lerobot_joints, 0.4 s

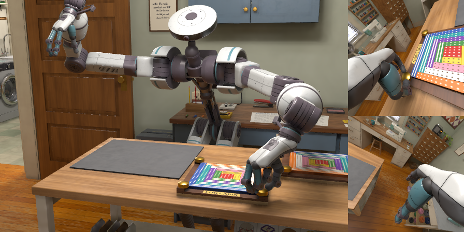R joints 130 70 -51 110 -96 103 -144, 633 -406 1258, 0 0 -100, 100 0 0, 119, tips 21 -14 152, 30 130 154, 6 130 155. L joints 118 47 -77 34 109 -67 -52, 948 594 895, 1 0 -100, -84 55 -1, 14, tips 24 -33 134, 27 -80 135, 9 -56 79. Torso joints 331. Base. Camera 2042 884 1383, -86 -45 -23, -46 89 -1
{"right_j1.pos": 130.4, "right_j2.pos": 69.8, "right_j3.pos": -50.9, "right_j4.pos": 109.7, "right_j5.pos": -96.0, "right_j6.pos": 102.9, "right_j7.pos": -144.2, "right_grip.pos": 100, "right_thumb_x.pos": 21.3, "right_thumb_y.pos": -13.6, "right_thumb_z.pos": 151.9, "right_index_x.pos": 29.9, "right_index_y.pos": 129.6, "right_index_z.pos": 153.6, "right_middle_x.pos": 5.8, "right_middle_y.pos": 130.3, "right_middle_z.pos": 154.5, "left_j1.pos": 118.0, "left_j2.pos": 47.2, "left_j3.pos": -76.9, "left_j4.pos": 34.5, "left_j5.pos": 109.0, "left_j6.pos": -66.9, "left_j7.pos": -52.2, "left_grip.pos": 12, "left_thumb_x.pos": 24.4, "left_thumb_y.pos": -33.0, "left_thumb_z.pos": 134.2, "left_index_x.pos": 26.9, "left_index_y.pos": -79.9, "left_index_z.pos": 135.2, "left_middle_x.pos": 9.0, "left_middle_y.pos": -55.8, "left_middle_z.pos": 78.9, "t1.pos": 331.1, "forward.pos": 0.0, "left.pos": 0.0, "turn_left.pos": 0.0}

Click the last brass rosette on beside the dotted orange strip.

{"right_j1.pos": 130.4, "right_j2.pos": 69.9, "right_j3.pos": -50.8, "right_j4.pos": 109.7, "right_j5.pos": -95.9, "right_j6.pos": 102.9, "right_j7.pos": -144.2, "right_grip.pos": 100, "right_thumb_x.pos": 21.2, "right_thumb_y.pos": -13.5, "right_thumb_z.pos": 151.9, "right_index_x.pos": 30.0, "right_index_y.pos": 129.5, "right_index_z.pos": 153.6, "right_middle_x.pos": 5.7, "right_middle_y.pos": 130.2, "right_middle_z.pos": 154.5, "left_j1.pos": 118.3, "left_j2.pos": 47.4, "left_j3.pos": -76.9, "left_j4.pos": 34.9, "left_j5.pos": 108.6, "left_j6.pos": -67.0, "left_j7.pos": -51.8, "left_grip.pos": 0, "left_thumb_x.pos": 24.9, "left_thumb_y.pos": -38.9, "left_thumb_z.pos": 131.6, "left_index_x.pos": 26.9, "left_index_y.pos": -73.5, "left_index_z.pos": 132.7, "left_middle_x.pos": 8.9, "left_middle_y.pos": -55.8, "left_middle_z.pos": 78.8, "t1.pos": 331.5, "forward.pos": -0.1, "left.pos": 0.0, "turn_left.pos": 0.0}
